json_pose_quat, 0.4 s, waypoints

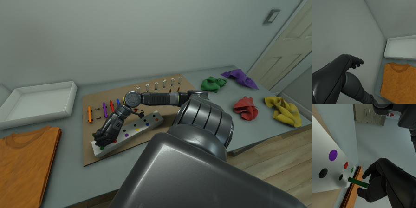R 351 -137 897, 67 51 -54, -61 79 -1, 14, tips 14 26 124, 15 68 125, 6 42 72, -10 40 66, -22 39 58. L 524 152 1372, 0 0 -100, -100 0 0, 96, tips 15 12 123, 21 -106 124, 4 -106 125, -13 -107 122, -28 -104 102. Base. Head -61 48. Camera 54 -70 1369, 29 -59 -76, -87 -49 4
{"right": {"position": [0.351, -0.137, 0.897], "rotation": [0.455, -0.285, 0.830, 0.152], "gripper": 0.014, "thumb": [0.014, 0.026, 0.124], "index": [0.015, 0.068, 0.125], "middle": [0.006, 0.042, 0.072], "ring": [-0.010, 0.040, 0.066], "little": [-0.022, 0.039, 0.058]}, "left": {"position": [0.524, 0.152, 1.372], "rotation": [0.002, 0.707, -0.707, -0.001], "gripper": 0.096, "thumb": [0.015, 0.012, 0.123], "index": [0.021, -0.106, 0.124], "middle": [0.004, -0.106, 0.125], "ring": [-0.013, -0.107, 0.122], "little": [-0.028, -0.104, 0.102]}, "base": [0.000, 0.000, 0.000], "head": [-1.056, 0.833]}

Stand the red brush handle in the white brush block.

{"right": {"position": [0.339, -0.162, 0.921], "rotation": [0.413, -0.248, 0.863, 0.151], "gripper": 0.012, "thumb": [0.015, 0.027, 0.125], "index": [0.014, 0.067, 0.125], "middle": [0.006, 0.043, 0.074], "ring": [-0.010, 0.040, 0.065], "little": [-0.021, 0.039, 0.060]}, "left": {"position": [0.523, 0.152, 1.373]}, "head": [-1.053, 0.831]}
